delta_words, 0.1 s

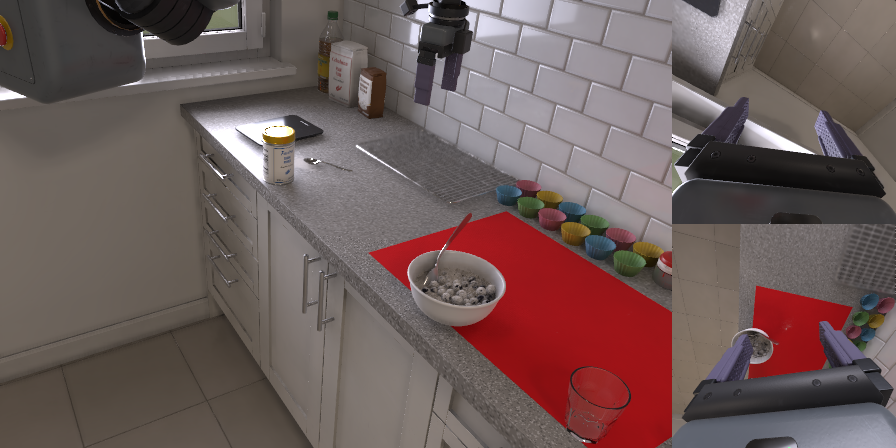R 202 330 1059, -1 100 3, 59 -2 81, 94. L -528 304 1507, 4 100 1, -59 3 -80, 94. Base. Camera 1581, 3 51 86, 100 -5 0

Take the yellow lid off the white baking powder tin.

R right 0 tipaway 0 L right 0 tipaway 0 B516500559
